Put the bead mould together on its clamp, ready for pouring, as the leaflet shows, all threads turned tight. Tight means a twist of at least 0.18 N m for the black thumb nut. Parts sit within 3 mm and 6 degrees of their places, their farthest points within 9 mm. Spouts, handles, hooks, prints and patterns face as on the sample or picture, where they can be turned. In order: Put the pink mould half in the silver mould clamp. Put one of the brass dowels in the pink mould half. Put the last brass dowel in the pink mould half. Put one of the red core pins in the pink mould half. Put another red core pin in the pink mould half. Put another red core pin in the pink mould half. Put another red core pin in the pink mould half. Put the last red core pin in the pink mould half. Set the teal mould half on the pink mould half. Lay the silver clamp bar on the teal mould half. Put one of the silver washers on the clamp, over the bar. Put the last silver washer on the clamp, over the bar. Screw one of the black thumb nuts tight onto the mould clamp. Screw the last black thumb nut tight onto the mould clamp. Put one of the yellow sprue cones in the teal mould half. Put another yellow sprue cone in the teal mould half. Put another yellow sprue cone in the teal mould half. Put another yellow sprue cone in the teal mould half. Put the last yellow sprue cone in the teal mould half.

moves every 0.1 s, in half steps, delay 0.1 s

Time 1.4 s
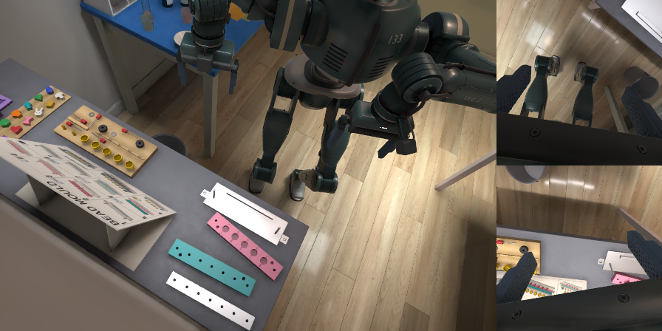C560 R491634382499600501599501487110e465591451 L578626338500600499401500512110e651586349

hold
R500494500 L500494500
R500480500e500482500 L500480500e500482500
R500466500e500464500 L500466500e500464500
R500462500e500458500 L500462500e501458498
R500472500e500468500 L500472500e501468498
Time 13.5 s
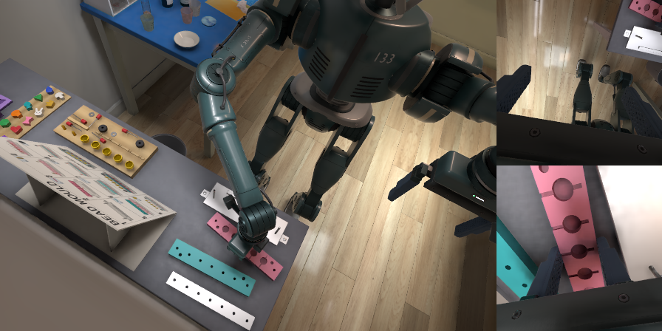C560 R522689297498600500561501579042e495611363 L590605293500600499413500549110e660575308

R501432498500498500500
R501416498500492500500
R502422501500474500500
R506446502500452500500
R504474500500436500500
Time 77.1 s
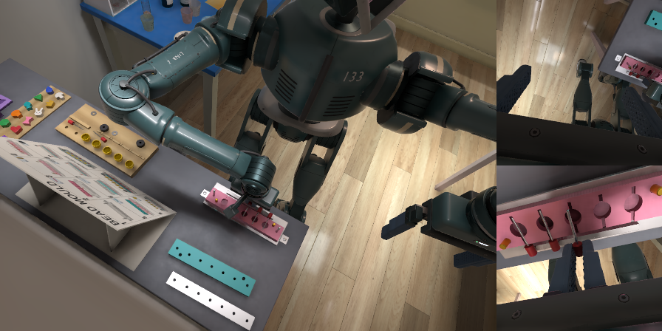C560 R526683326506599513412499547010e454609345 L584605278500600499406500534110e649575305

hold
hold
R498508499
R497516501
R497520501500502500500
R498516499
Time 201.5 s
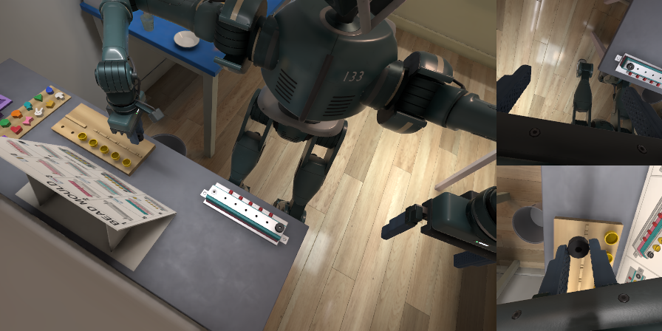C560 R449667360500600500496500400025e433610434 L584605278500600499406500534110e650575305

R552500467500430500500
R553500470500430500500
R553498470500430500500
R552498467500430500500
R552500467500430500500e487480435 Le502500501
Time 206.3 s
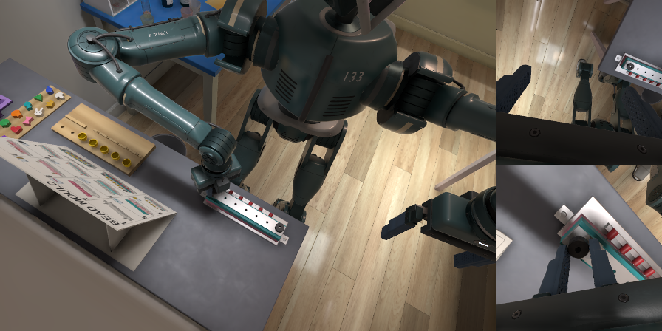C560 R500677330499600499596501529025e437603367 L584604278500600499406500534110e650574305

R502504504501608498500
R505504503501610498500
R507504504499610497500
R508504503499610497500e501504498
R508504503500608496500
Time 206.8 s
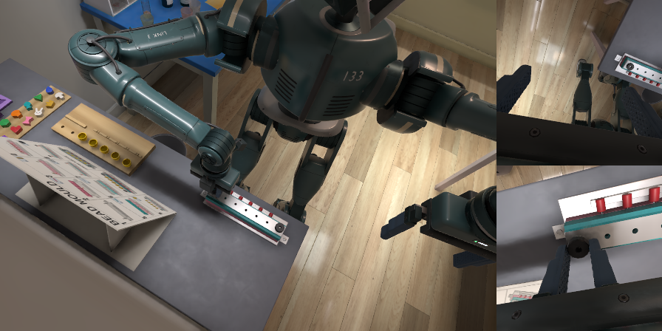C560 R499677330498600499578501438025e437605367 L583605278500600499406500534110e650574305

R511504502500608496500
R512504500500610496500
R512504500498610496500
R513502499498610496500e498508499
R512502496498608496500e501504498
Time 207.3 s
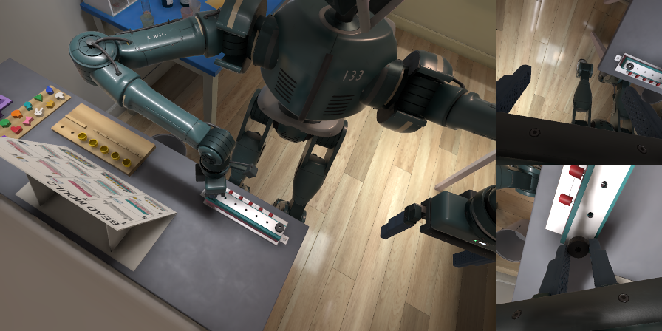C560 R499677331498600500492500400025e436607368 L583604278500600499406500534110e650574305

R513502494496608495500e500506500
R512502493496610495500e499508502
R512502493495610497500
R511502490495610497500
R509502489495608497500
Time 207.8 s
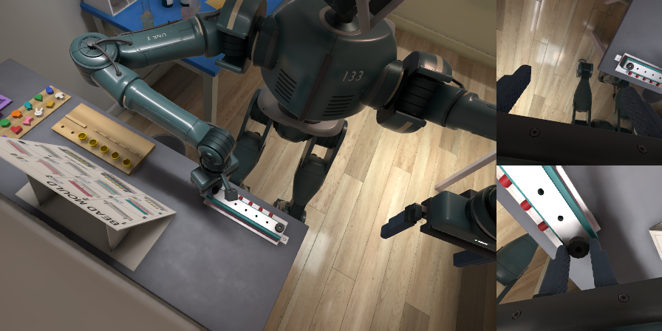C560 R499677332498600501413499450025e436609368 L584604279500600499406500534110e650575305

R508502488495608497500
R508502488497610498500e501508498
R505502489497610498500e500504500
R503502488496610500500
R502502489496610500500
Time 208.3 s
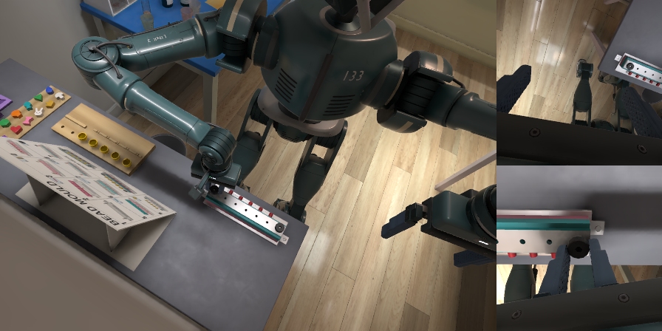C560 R500677332499600501410499543025e436611368 L584604279500600499406500534110e650575305

R500502488496610500500
R499502490497610501500
R498502492497610501500e499504502
R497502493497606501500
R497502493497590501500
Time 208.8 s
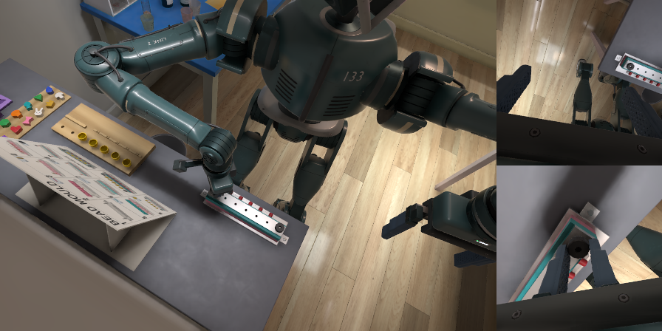C560 R501677331500600500484500599025e436613369 L584604278500600499406500534110e650574305

R496502495497570501500
R497502498497540501500
R497502498
R497502498499504502500
hold
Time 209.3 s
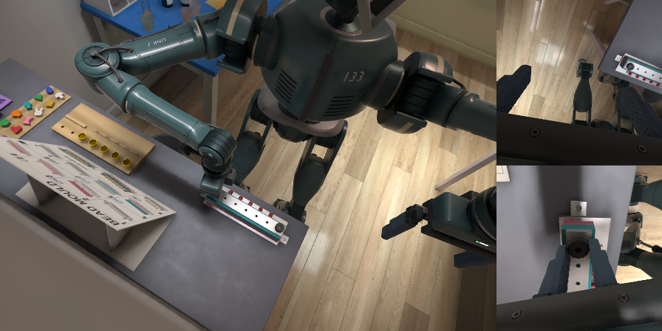C560 R501677331500600500525500597025e436614369 L584605278500600499406500534110e650574305

hold
R497502498499500502510
R497502498499500502507
hold
hold
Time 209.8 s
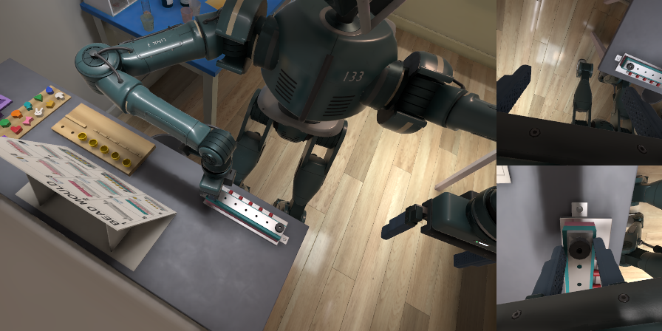C560 R500677330500600500526500597032e436615369 L584605278500600500406500534110e650575305

R500500500500496500500
R500500500500476500500
R500500500500452500500
R500500500500424500500e498486499
R500500500500404500500
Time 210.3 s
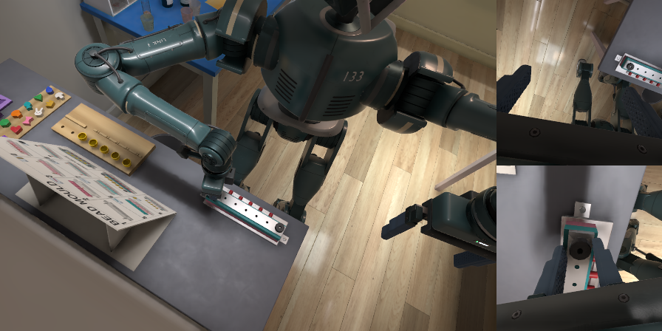C560 R500677330500600500502500600032e436614369 L584605278500600499406500534110e650574305

R500498500499394502500
R500500500500392500500
R500500500500392500500
R500500500500392500500e497490501
R500500500500390500500
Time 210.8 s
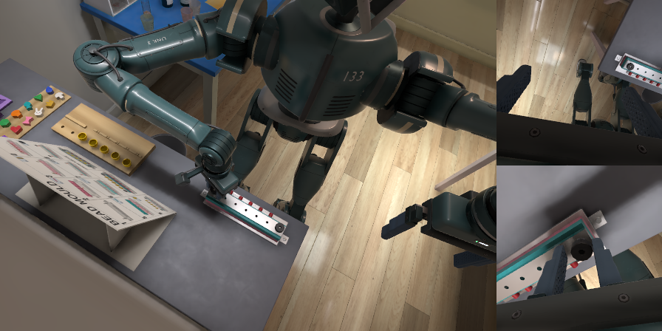C560 R500677330500600500420500560032e436612368 L584605278500600499406500534110e650575305

R500500500500390500500
R500500500499392502500e498488499
R500500500497392501500
R500500500500392500500
R500500500500392500500
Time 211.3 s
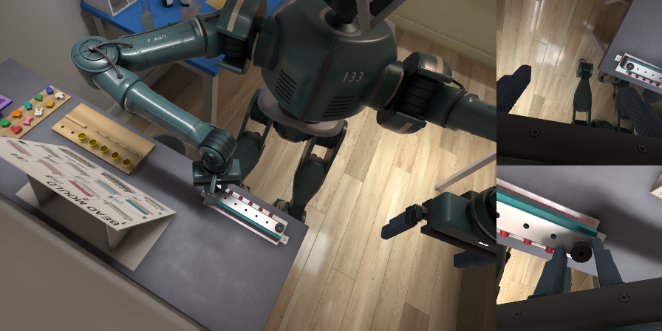C560 R500677330500600499405499467032e436610368 L584605278500600499406500534110e649575305

R500500500500392500500e502488497
R500500500500392500500
R500500500500392500500
R500500500500392500500
R500500500499392502500
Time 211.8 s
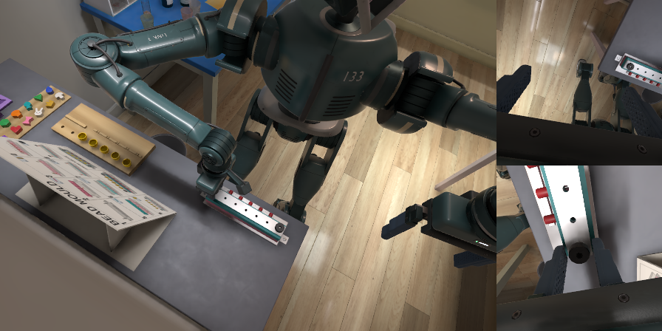C560 R500677330500600500473500404032e436608368 L584605278500600499406500534110e650575305

R500500500499392502500e501492498
R500500500500392500500
R500500500500392500500
R500500500500392500500e505490496
R500500500499392502500
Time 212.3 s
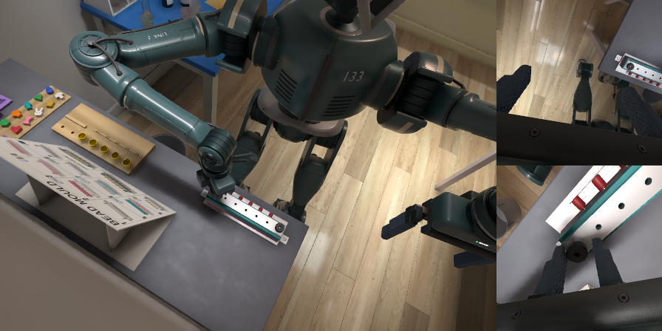C560 R500677330500600499564500423032e437606367 L584605278500600499406500534110e650575305

R501500498499390502500
R500500500500390500500
R500500500502392501500e503488495
R500500500499392502500
R500500500499392502500
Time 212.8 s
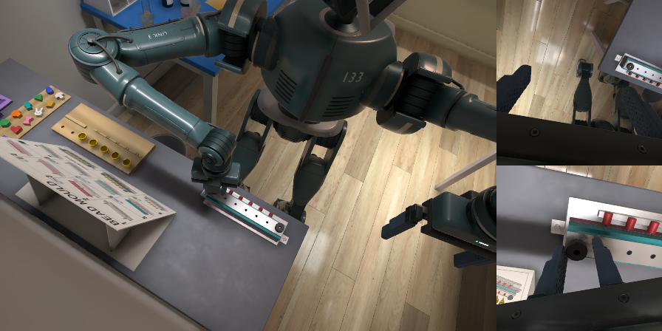C560 R500677330499600500599501510032e437604367 L584604278500600499406500534110e650574305

R500500500500396500500
R500500500500412500500
R500500500500432500500
R500500500500462500500
R500500500500486500500
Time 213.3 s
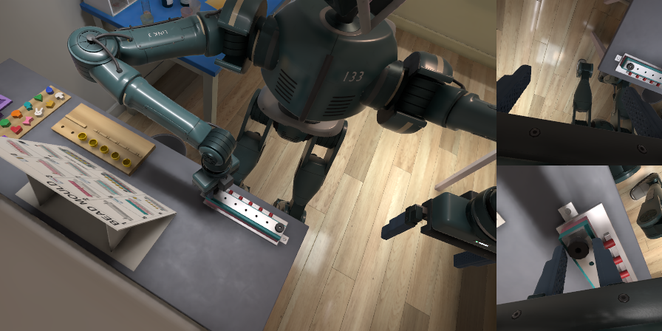C560 R500677330500600499564500577032e437604367 L584605278500600500406500534110e650575305

hold
R500500500500500500487
hold
hold
hold
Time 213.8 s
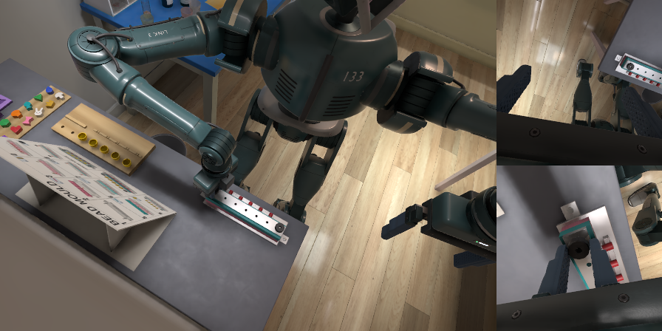C560 R500677330500600499562500579024e437604367 L584605278500600499406500534110e650575305

R500500500500504500500
R500500500500524500500e501492498
R500500500500550500500
R500500500500578500500
R500500500500596500500
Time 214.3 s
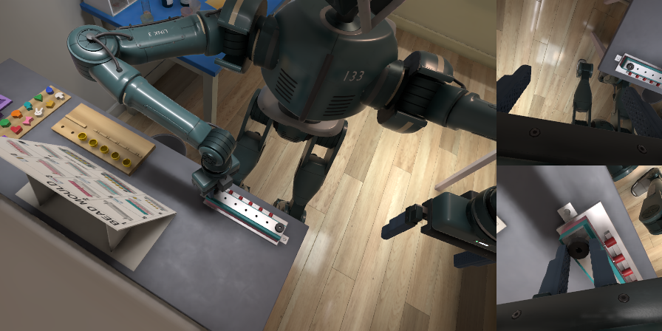C560 R500677330500600499584501554024e437603367 L584605278500600499406500534110e650574305

R502500501501606498500
R502500501501608498500
R503500502501608498500e500504500
R505500503501610498500
R506500502501608498500
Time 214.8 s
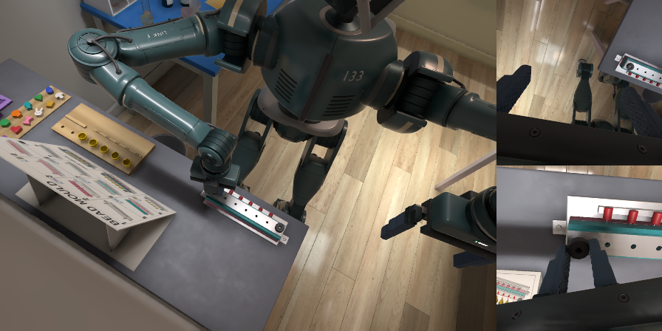C560 R499677330499600499592501462024e437605367 L584605278500600500406500534110e650574305

R508500503499608497500
R509500501499608497500e501502498
R509500501499608497500
R510500499498608496500
R510500499498610496500
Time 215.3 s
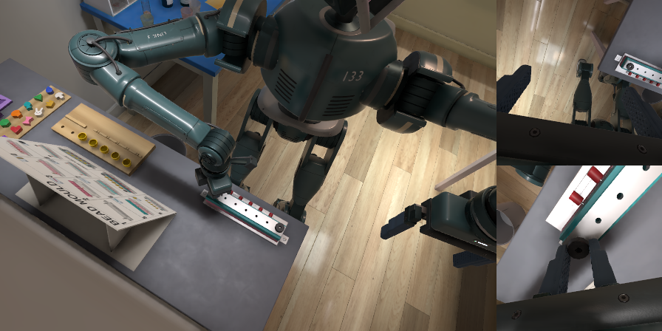C560 R499677331498600500520500402024e436606368 L584605278500600499406500534110e650574305

R511500498498608496500
R509500497498608496500e500506500
R507500497498608496500e503504499
R506500494498608496500
R506500494498610496500
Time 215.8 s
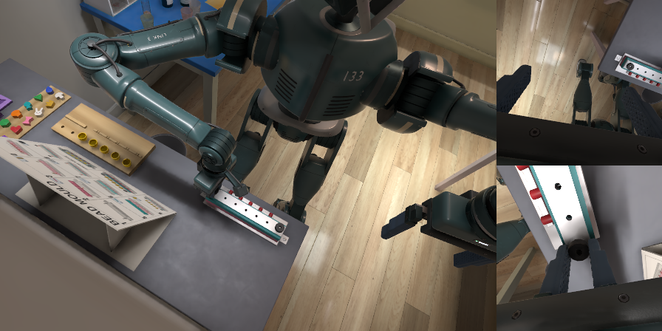C560 R499677331499600500431499428023e436608368 L584605278500600499406500534110e650575305

R506500494497610498500
R506500494497608498500
R506500494497608498500e500504500
R504500493498610499500e501504498
R503500495498608499500e500504500
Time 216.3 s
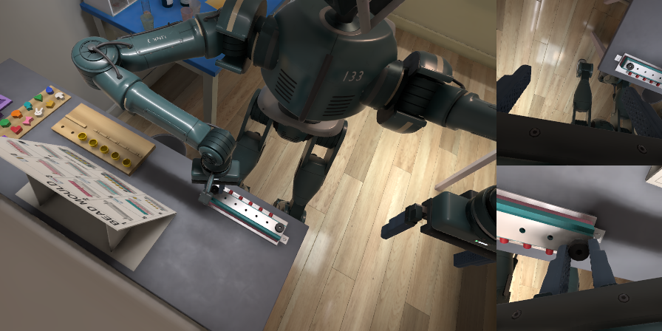C560 R500677331499600500402499518023e436610368 L584604278500600499406500534110e650574305

R503500495498608499500
R503500495498608499500
R503500495498610499500
R503500495498610499500
R503500495498608499500e499506502
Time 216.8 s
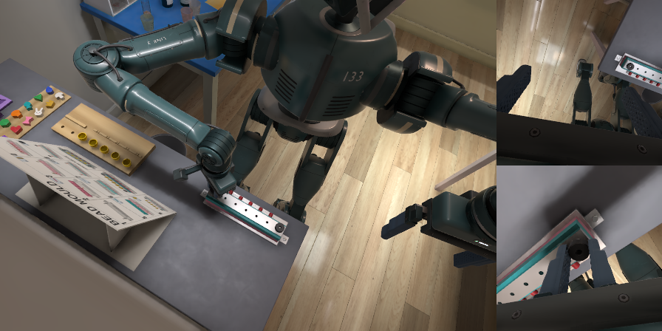C560 R500677331499600501460499591023e436613369 L584604278500600499406500534110e650575305

R503500495497606501500
R502500497497590501500
R502500497498568499500
R502500497498538499500
hold
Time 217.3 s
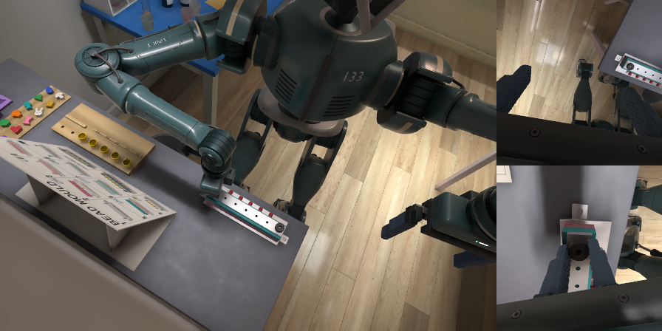C560 R500677331499600500527500596023e436615369 L584604278500600499406500534110e650575305

hold
hold
R502500497498500499510
R502500497498500499509
hold
hold
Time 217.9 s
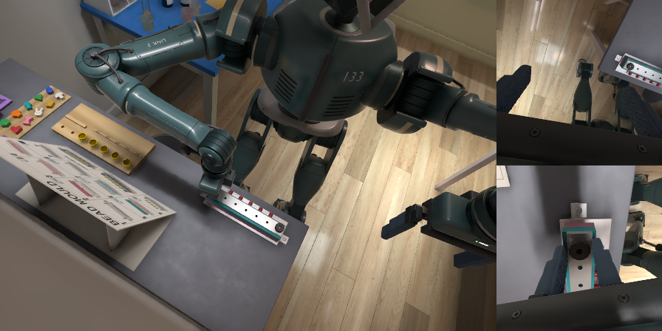C560 R500677330499600500529500596032e436615369 L584605278500600499406500534110e650575305

R500500500498486499500
R500500500500464500500
R500500500500436500500e502490497
R500500500499412502500
R500500500499396502500
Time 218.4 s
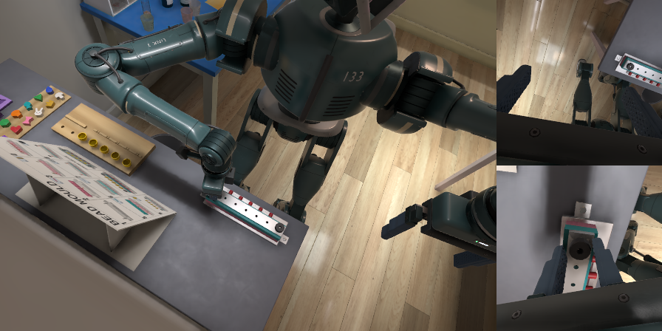C560 R500677330500600499496500600032e436613369 L584604278500600499406500534110e650574305

R500500500500392500500
R500500500500392500500e502488497
R500500500500392500500
R500500500500390500500
R500500500500392500500
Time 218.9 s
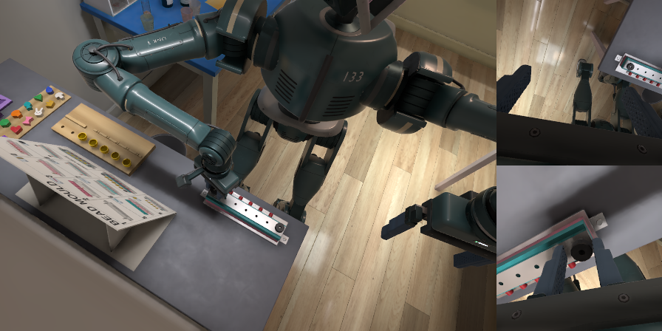C560 R500677330500600500416500554032e436612368 L584605278500600500406500534110e649575305

R500500500499392502500e498488499
R500500500499390502500
R500500500500390500500
R500500500500392500500
R500500500500392500500e502488497
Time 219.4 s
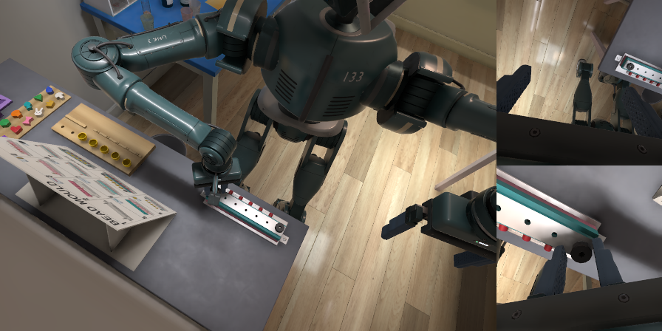C560 R500677330500600500409500460032e436610368 L584605278500600499406500534110e649575305

R500500500499392502500
R500500500499392502500
R500500500500392500500
R500500500500390500500
R500500500500390500500e503486499
